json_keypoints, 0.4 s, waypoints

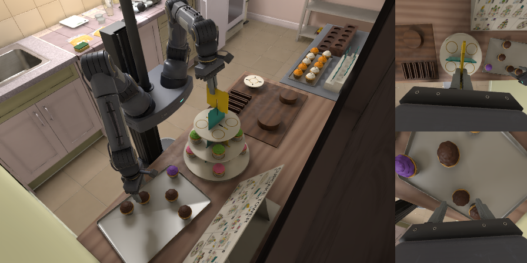R 401 -489 91, 3 2 -100, 50 -87 0, 69. L 495 -105 384, 17 -2 -98, -11 -99 0, 4. Base. Camera 920 -751 988, -42 53 -73, 81 58 -4
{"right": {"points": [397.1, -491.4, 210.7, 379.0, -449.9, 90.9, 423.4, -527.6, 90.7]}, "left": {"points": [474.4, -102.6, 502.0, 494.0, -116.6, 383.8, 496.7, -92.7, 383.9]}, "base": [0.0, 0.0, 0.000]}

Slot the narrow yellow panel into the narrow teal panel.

{"right": {"points": [397.0, -491.3, 210.6, 378.9, -450.0, 90.8, 423.3, -527.6, 90.7]}, "left": {"points": [474.5, -101.8, 450.1, 494.4, -114.0, 331.9, 496.7, -93.9, 332.0]}, "base": [-0.1, 0.0, 0.000]}
